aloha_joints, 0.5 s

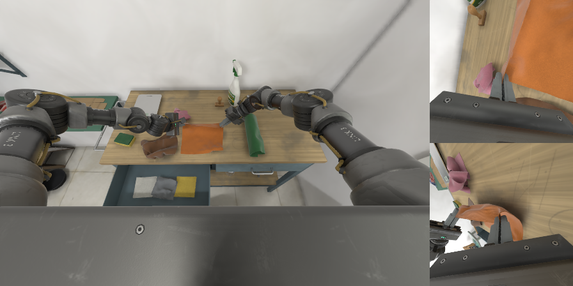R joints 73 9 -114 42 -28 42 138, 633 -42 923, -7 70 -71, 4 -71 -70, 2. L joints 77 36 -119 96 -10 -33 34, 622 179 947, 62 -31 -72, -76 -1 -65, 2. Torso joints 893. Base. Head 0 59. Camera 118 0 1573, 52 0 -86, 0 -100 0
[1.343, 0.624, -2.084, 1.680, -0.169, -0.568, 0.587, 0.02, 1.266, 0.164, -1.990, 0.738, -0.492, 0.733, 2.413, 0.02, 0.893, 0.000, 0.000, 0.000, -0.001, 1.028]

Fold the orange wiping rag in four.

[1.339, 0.599, -2.066, 1.600, -0.165, -0.519, 0.572, 0.00, 1.252, 0.137, -1.972, 0.652, -0.463, 0.712, 2.407, 0.00, 0.893, 0.000, 0.000, 0.000, -0.001, 1.028]
